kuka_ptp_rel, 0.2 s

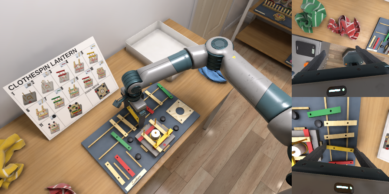R joints 86 48 -97 91 -94 80 -13, 651 -328 36, 1 -1 -100, 84 -54 1, 114. L joints 111 35 -98 81 -74 97 -134, 677 244 304, 0 0 -100, 0 -100 0, 128. Torso joints 729. Base. Camera 444 99 898, 18 -52 -83, -93 -37 3

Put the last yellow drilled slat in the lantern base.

R: PTP_REL {A1 2.33, A2 0.67, A3 1.03, A4 2.00, A5 1.47, A6 2.85, A7 5.57}
R: GRIP(104.0)
L: PTP_REL {A1 0.02, A2 0.04, A3 0.01, A4 0.08, A5 0.00, A6 0.00, A7 0.04}
